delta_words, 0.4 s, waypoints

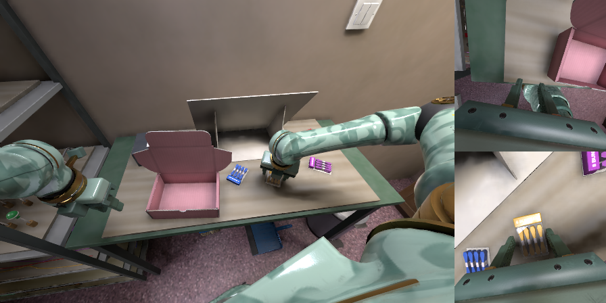R 175 509 356, 10 96 26, 93 1 -36, 63. L -303 416 189, 8 99 14, 100 -9 2, 32. Base. Head -27 47. Camera 542, 0 73 68, 100 0 0

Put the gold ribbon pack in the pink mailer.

R right 1 near 1 close 3 L right 0 tipaway 0 B500500500 E501500
